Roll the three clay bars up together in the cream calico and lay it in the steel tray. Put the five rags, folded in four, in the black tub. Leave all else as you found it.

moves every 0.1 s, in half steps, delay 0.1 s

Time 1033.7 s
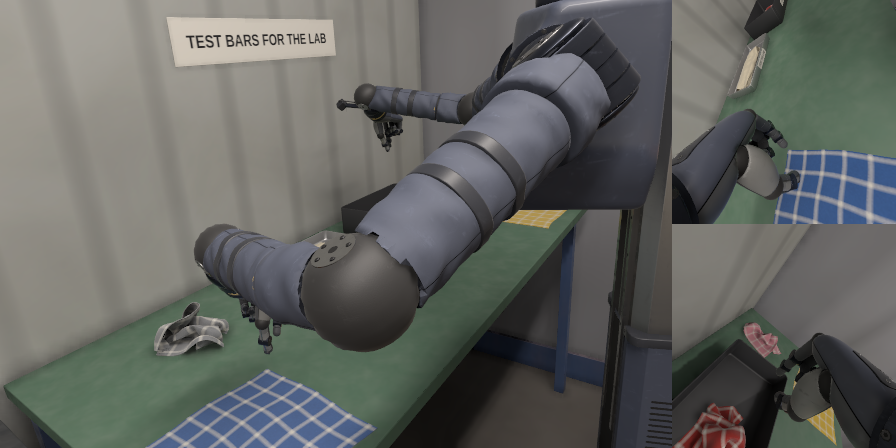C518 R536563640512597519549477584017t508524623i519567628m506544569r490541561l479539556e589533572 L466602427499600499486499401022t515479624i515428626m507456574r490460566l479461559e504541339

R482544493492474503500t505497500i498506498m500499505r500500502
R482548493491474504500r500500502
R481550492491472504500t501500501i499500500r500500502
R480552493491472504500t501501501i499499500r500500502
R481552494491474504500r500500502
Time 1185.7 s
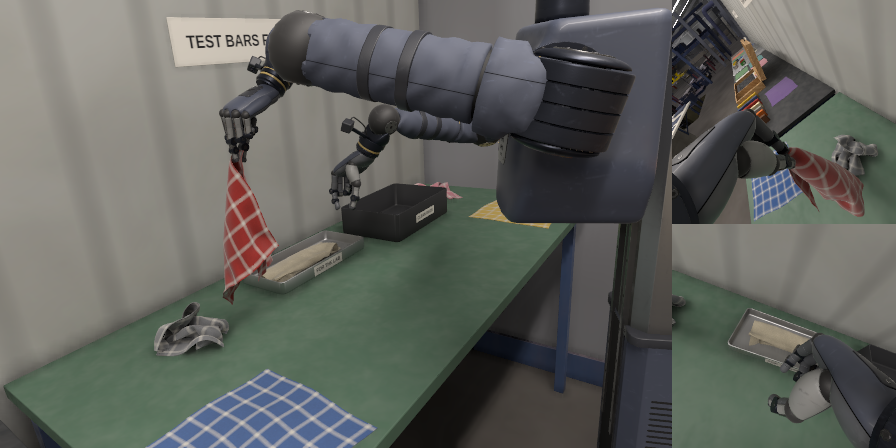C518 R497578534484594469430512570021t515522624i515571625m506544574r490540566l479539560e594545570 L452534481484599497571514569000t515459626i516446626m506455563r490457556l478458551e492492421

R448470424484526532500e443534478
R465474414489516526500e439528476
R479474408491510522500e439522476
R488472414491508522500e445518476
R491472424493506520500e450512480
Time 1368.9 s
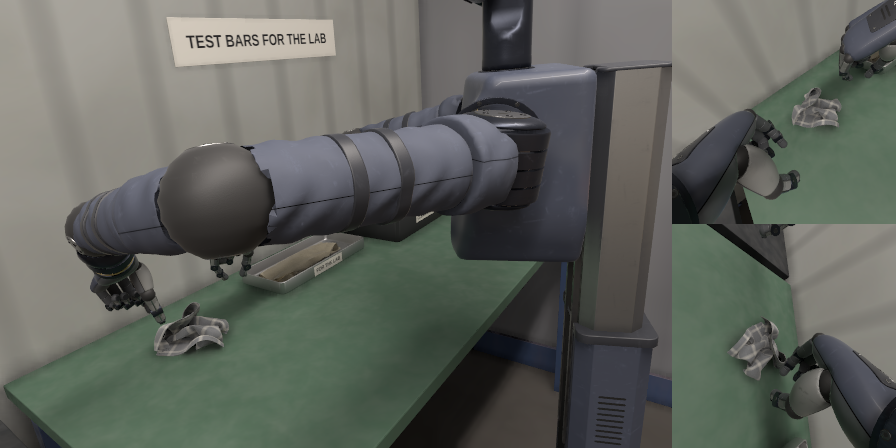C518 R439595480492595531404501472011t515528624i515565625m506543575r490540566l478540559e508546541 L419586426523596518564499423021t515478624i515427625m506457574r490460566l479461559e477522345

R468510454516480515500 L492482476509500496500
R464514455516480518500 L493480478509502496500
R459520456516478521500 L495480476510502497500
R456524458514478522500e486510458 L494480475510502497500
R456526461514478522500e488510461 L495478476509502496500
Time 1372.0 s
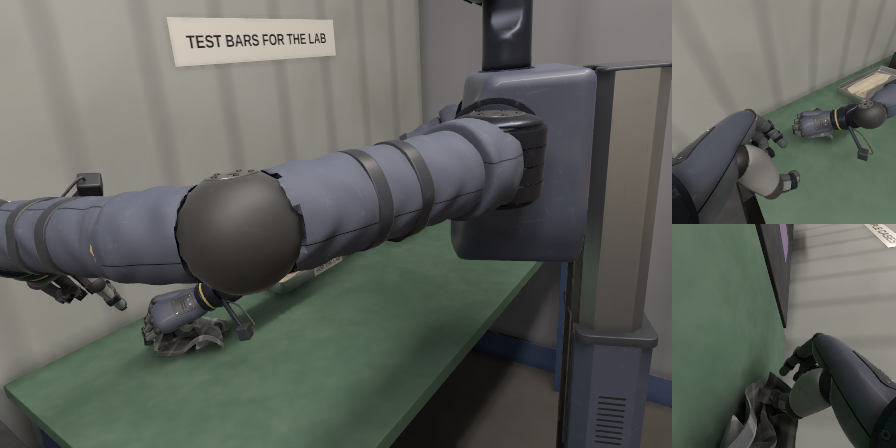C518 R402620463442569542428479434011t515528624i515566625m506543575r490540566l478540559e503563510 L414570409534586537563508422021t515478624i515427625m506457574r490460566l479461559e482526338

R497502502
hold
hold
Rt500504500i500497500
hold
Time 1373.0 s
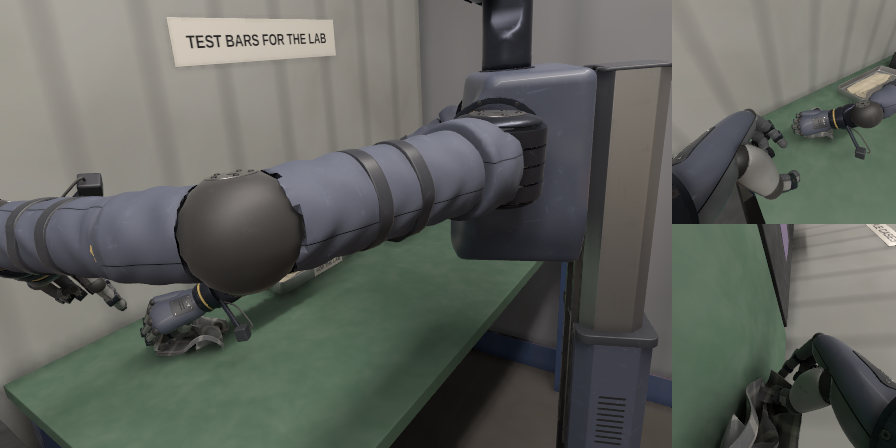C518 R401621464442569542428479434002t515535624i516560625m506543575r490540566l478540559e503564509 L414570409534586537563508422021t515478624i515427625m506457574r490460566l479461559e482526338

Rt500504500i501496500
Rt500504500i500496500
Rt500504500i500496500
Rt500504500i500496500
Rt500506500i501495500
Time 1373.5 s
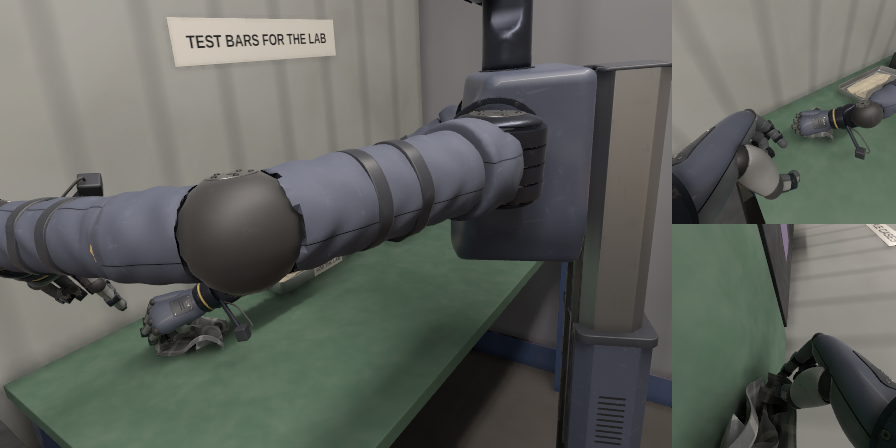C518 R401621464442569542428479434000t515539625i516555626m506543575r490540566l478540559e503564509 L414570409534586537563508422021t515478624i515427625m506457574r490460566l479461559e482526338

Rt500507500i501494499
Rt500507499i501493498
Rt501506498i501493498m500500499
Rt501512496i502487496m500500498r500501498l501500499
Rt502516495i503483494m500500497r500500497l501500497
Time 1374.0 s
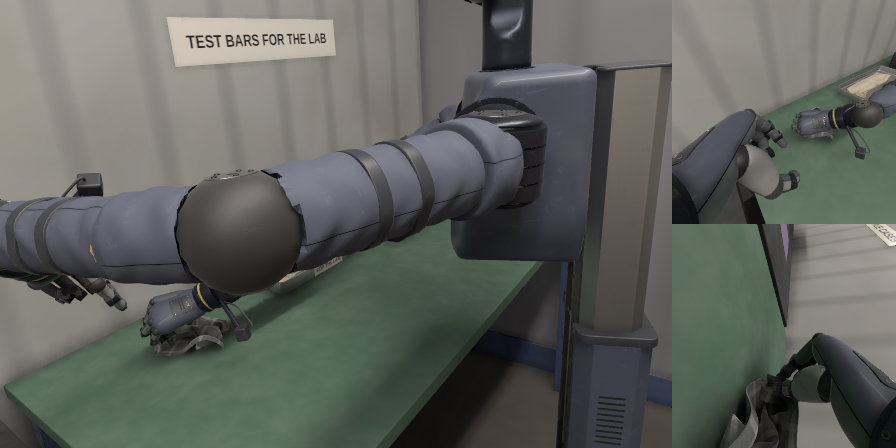C518 R401621464442569542428479434000t514540626i516555627m506543574r490540566l478540559e503564509 L414570409534586537563508422021t515478624i515427625m506457574r490460566l479461559e482526338

Rt502518495i503483494m500500497r500500497
Rm500500497r500500497l500500497
Rt501517494m500500497r500500497
Rm500500497r500500497l500500498
Rm500500497r500500497l501501498
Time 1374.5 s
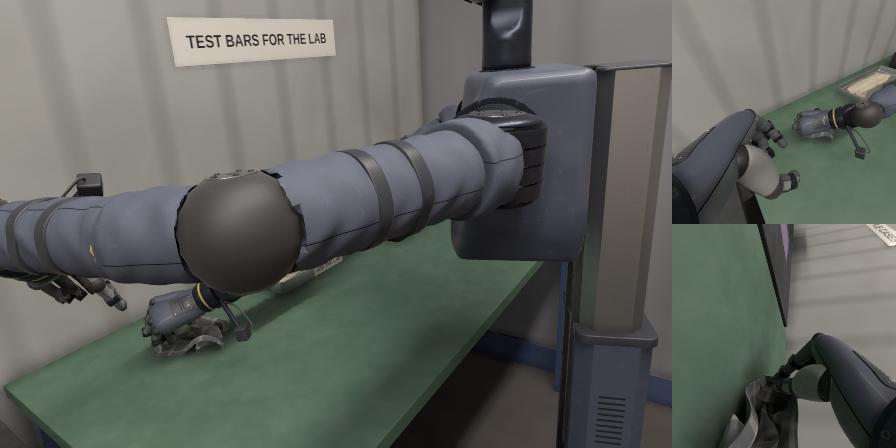C518 R401621464442569542428479434000t516541626i519554627m506544569r490540561l479540555e503564509 L414570409534586537563508422021t515478624i515427625m506457574r490460566l479461559e482526338

Rm500500497l501501498
Rm500500497r500501497l500501498
Rm500500497l500500498
Rl500501498
Rm500501498r500501499
Rl500501499
Rm500501499r499501499
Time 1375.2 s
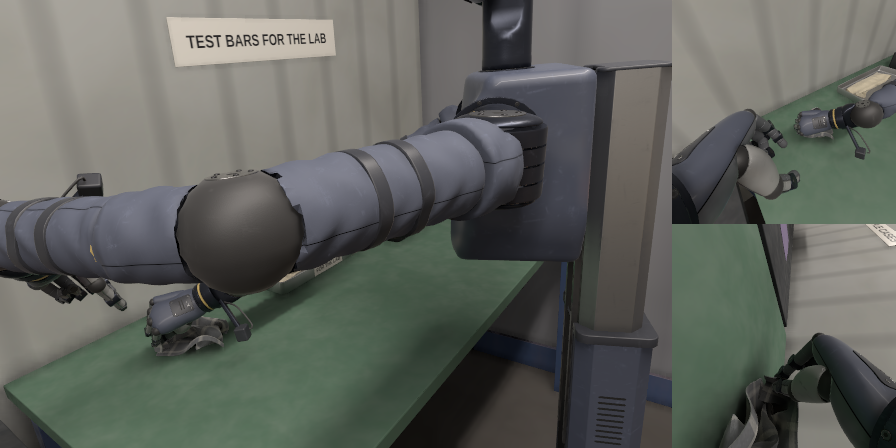C518 R401621464442569542428479434000t516541626i519554626m506545563r490542556l478542551e503564509 L414570409534586537563508422021t515478624i515427625m506457574r490460566l479461559e482526338

Rr499501499
Rr499502499
hold
Rr500501500
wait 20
R502488503499500498500i500484494 L500498500
R505476506496502495500 L502498499
R508468507494502492500 L504496499
R509464506496502491500t503517495 L504496499
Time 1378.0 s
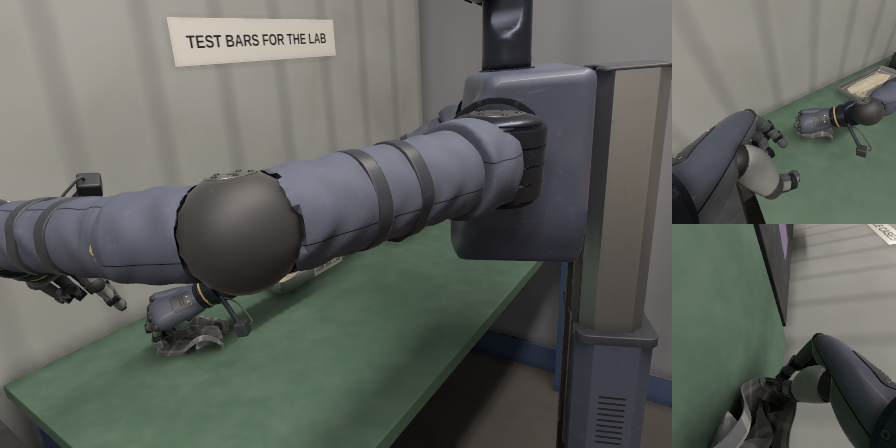C518 R401618464443571542427480435000t514541626i516553626m506545563r490543556l478542551e503563511 L414569409534586537563508422021t515478624i515427625m506457574r490460566l479461559e483526337

R509460508494502492500i503485495 L503496498
R509456508493504490500 L503496498
R510454510492504489500t502516495 L502496499
R512450509490504490500 L503496500
R514448512491506492500e496466528 L503496500
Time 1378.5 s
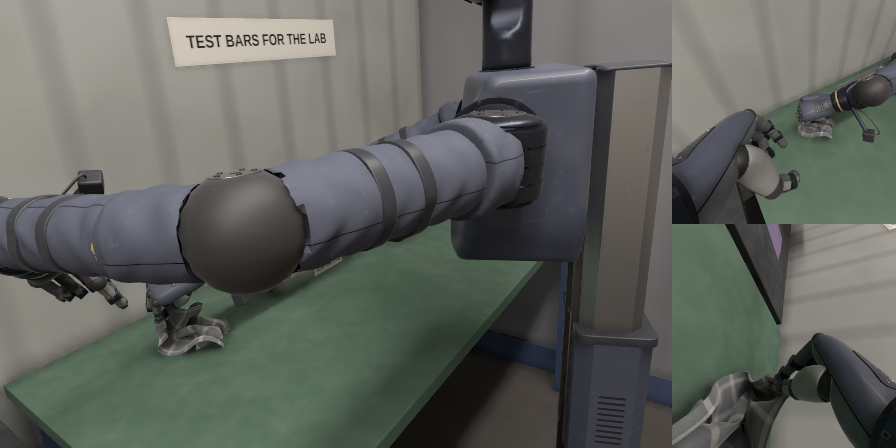C518 R404608466450578539424482438000t515541626i519553626m506545563r490543556l478542551e502557519 L415569408534586537563508422021t515478624i515427625m506457574r490460566l479461559e483526337

R516446511488508491500e496464528 L504494505502500499500
R517440512488508491500e496480518 L506494508e500492500
R518436514487508490500e502470529 L508494511503500498500
R522434516486510491500e500458533 L511492514503500498500
R523430518486512491500e501460532 L512494516503500498500
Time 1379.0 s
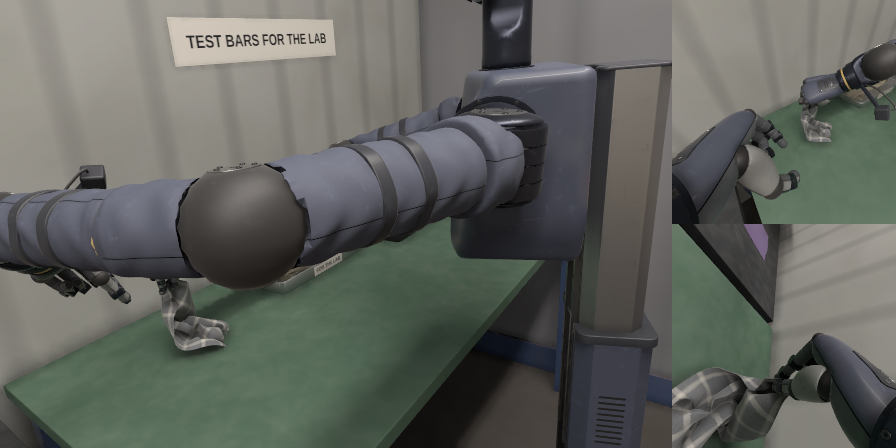C518 R409593469460585533418482445000t515541626i519553626m506545563r490543556l478542551e502549526 L416567409535585538563509423021t515478624i515427625m506457574r490460566l479461559e484524336

R525428516484512489500e506472528 L513492518503500498500
R525428516484512489500e508472527 L514490519505502496500
R528432517486512491500e508470527 L514492519
R528434517485512494500e508468527 L516494521503500498500t500497500i500503500
R530434520485512494500e509474526 L515492524504500499500
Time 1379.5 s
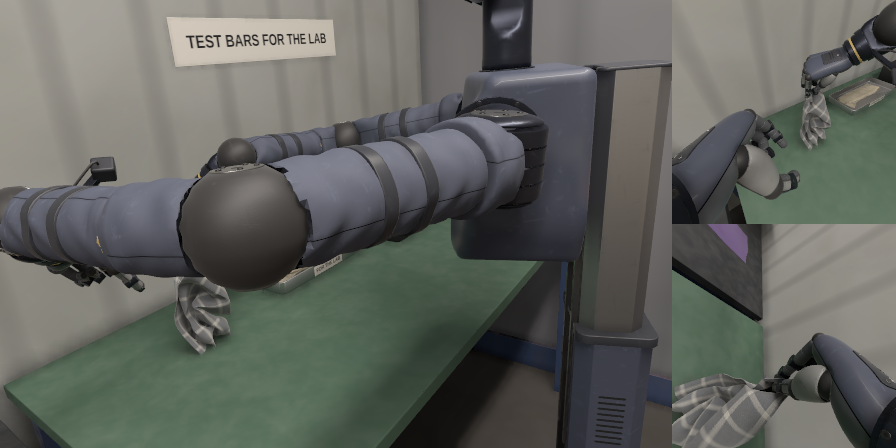C518 R416574473470592524412482457000t515541626i519553626m506545563r490543556l478542551e503540534 L420565414538583541562510422021t515478624i515427625m506457574r490460566l479461559e484525336

R536432521487512492500e512478526 L518490527504500499500
R540432523485514494500e512476526 L520492533503500498500t500498500i500503500
R542430523485516494500e514470529 L522492536503500498500t501494499i501507499m500500498r500500498l500500498
R546430525484516495500e517468532 L521490542504500499500t500499500i500502500m500500501r500499500l501500500
R548430524484516495500e516474531 L521490542504500499500i500498500m500500501r500500501l500500501e495496504
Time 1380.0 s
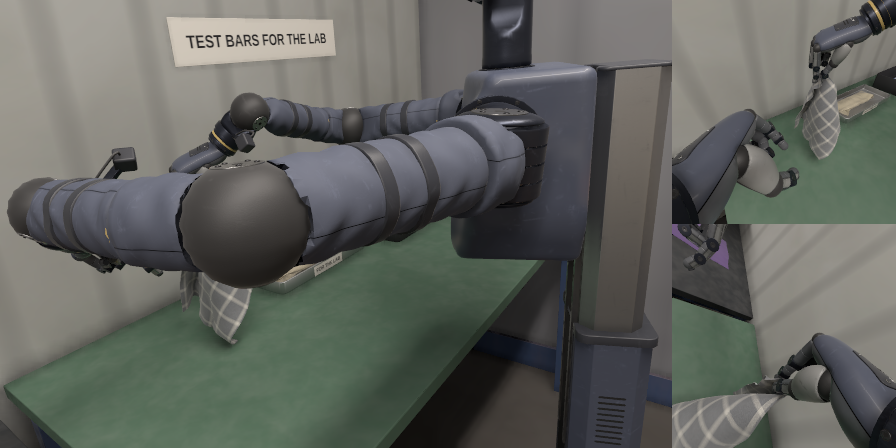C518 R426556478477596514406482471000t515541626i519553626m506545563r490543556l478542551e507533542 L425563422539581543562511423014t515474624i515433625m506456573r490460565l478461559e484524336

R548432524485516494500e516476525 L522490543503500498500e495488506
R545434524486514495500e518472524 L521490542504500499500i499498500e493490508
R542446523488512497500 L520496537503502498500e495502506
R537450520489512498500 L516492535503502498500t500501500e493496510
R528460514492510499500 L512496529
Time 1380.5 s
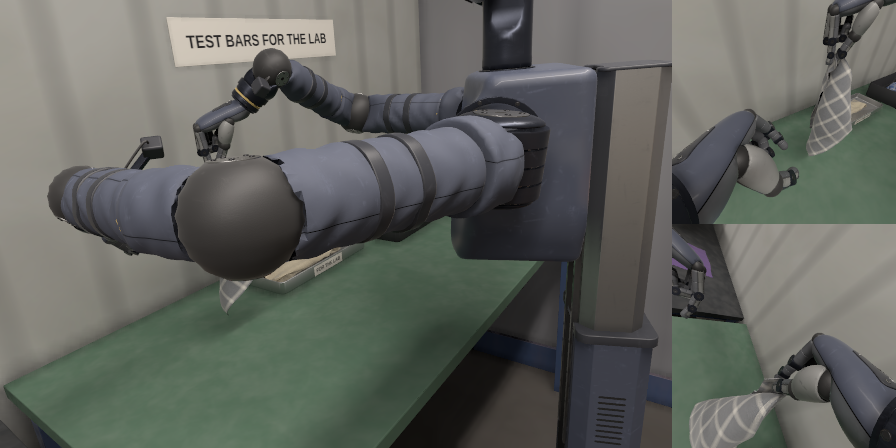C518 R439538485482598503403482486000t515540626i519553626m506545563r490543556l478542551e512526550 L431560434541579546562513423015t515474624i515431625m506456574r490460566l478461560e482523338

R523470510493508498500 L510496520502500499500
R512478506 L506496511
hold
R500500500
hold
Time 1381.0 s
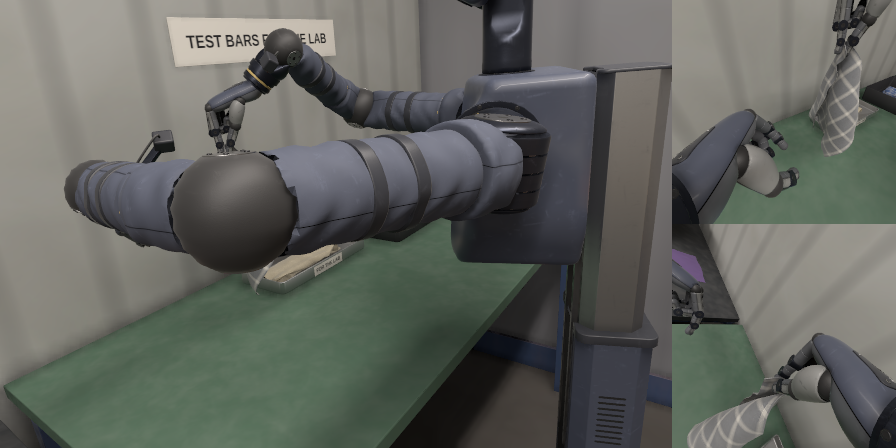C518 R444531487482598499402482493000t515540626i519553626m506545563r490543556l478542551e514524552 L433560438541578547562513423016t515475624i515431625m506456574r490460566l478461560e481522339

hold
hold
hold
hold
hold
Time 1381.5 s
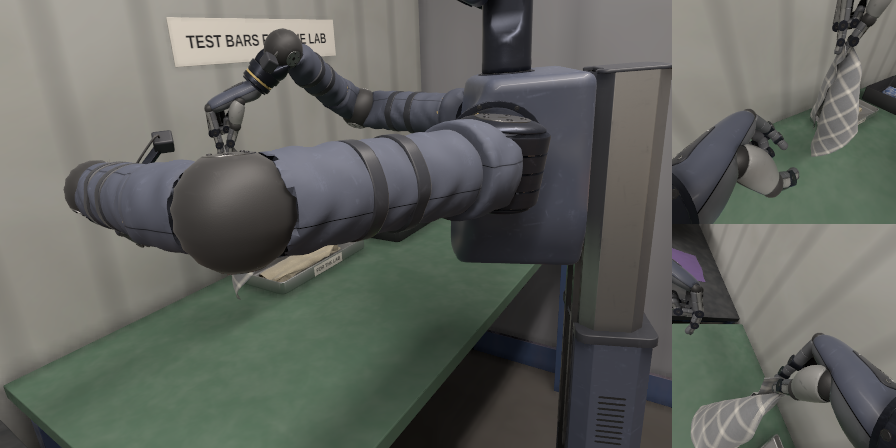C518 R444532487483598499402483493000t515540626i519553626m506545563r490543556l478542551e514524552 L433560438541578547562513423016t515475624i515431625m506456574r490460566l478461560e481522339

hold
hold
hold
hold
hold
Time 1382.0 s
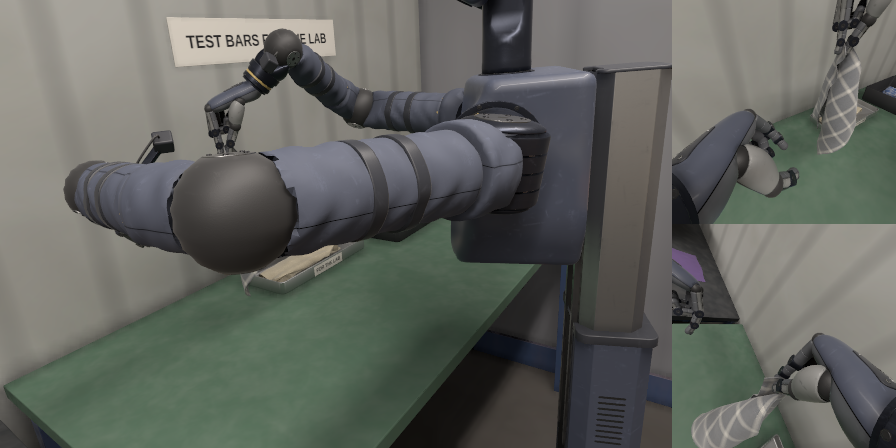C518 R444532487483598499402483493000t515540626i519553626m506545563r490543556l478542551e514524552 L433560438541578547562513423016t515475624i515431625m506456574r490460566l478461560e481522339

hold
hold
hold
hold
hold
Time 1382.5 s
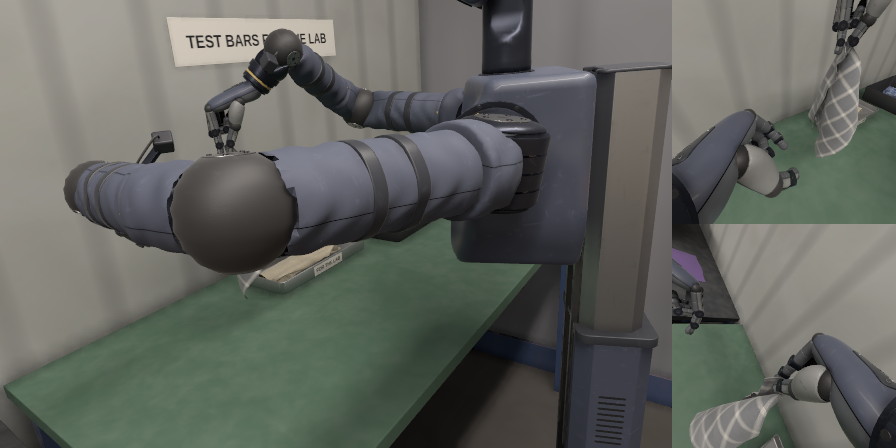C518 R444532487483598499402483493000t515540626i519553626m506545563r490543556l478542551e514524552 L433560438541578547562513423016t515475624i515431625m506456574r490460566l478461560e481522339

hold
hold
hold
hold
hold
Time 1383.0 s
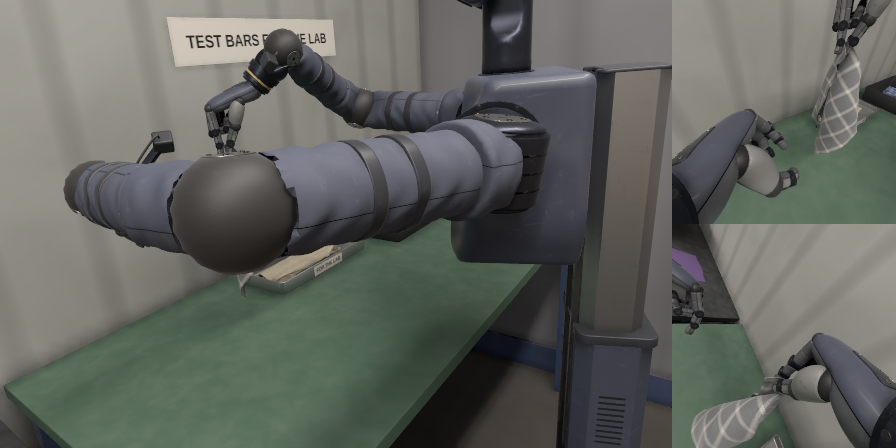C518 R444532487483598499402483493000t515540626i519553626m506545563r490543556l478542551e514524552 L433560438541578547562513423016t515475624i515431625m506456574r490460566l478461560e481522339

hold
hold
hold
hold
hold
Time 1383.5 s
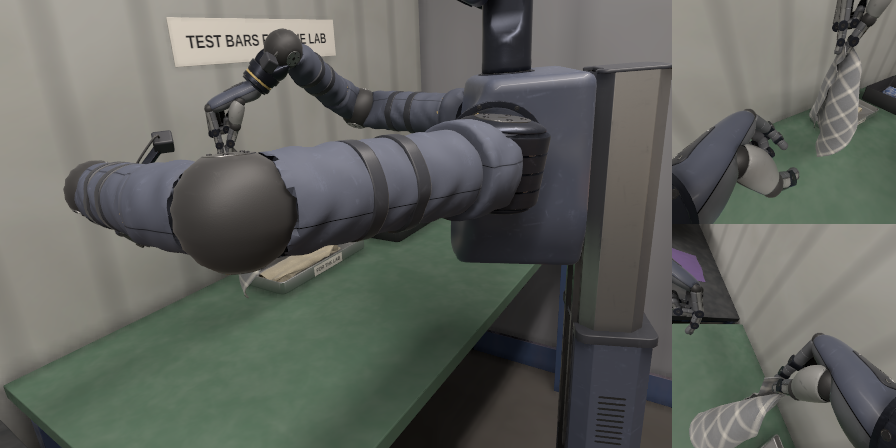C518 R444532487483598499402483493000t515540626i519553626m506545563r490543556l478542551e514524552 L433560438541578547562513423016t515475624i515431625m506456574r490460566l478461560e481522339

hold
hold
hold
hold
hold
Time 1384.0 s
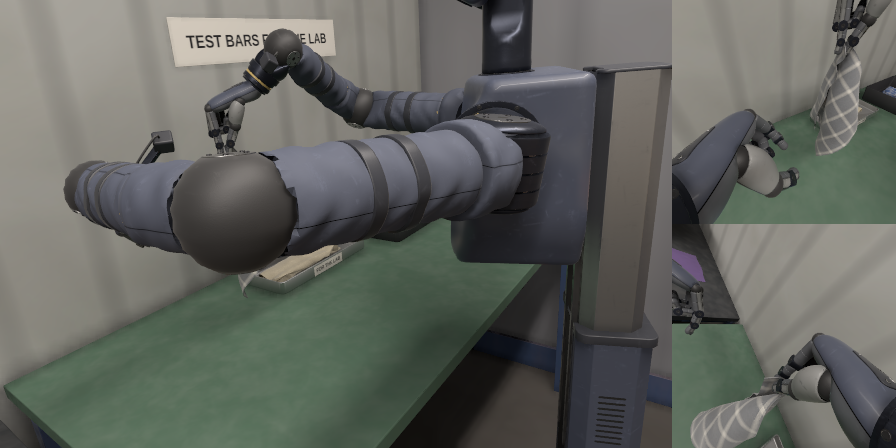C518 R444532487483598499402483493000t515540626i519553626m506545563r490543556l478542551e514524552 L433560438541578547562513423016t515475624i515431625m506456574r490460566l478461560e481522339

hold
hold
hold
hold
hold
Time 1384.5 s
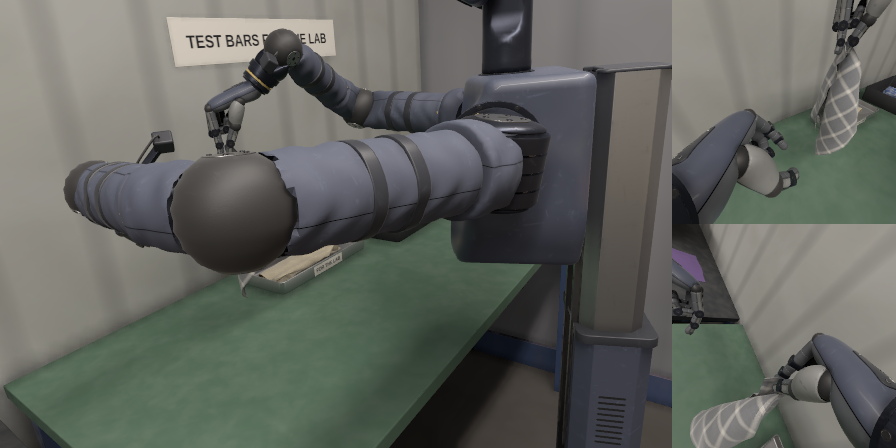C518 R444532487483598499402483493000t515540626i519553626m506545563r490543556l478542551e514524552 L433560438541578547562513423016t515475624i515431625m506456574r490460566l478461560e481522339

hold
hold
hold
hold
hold
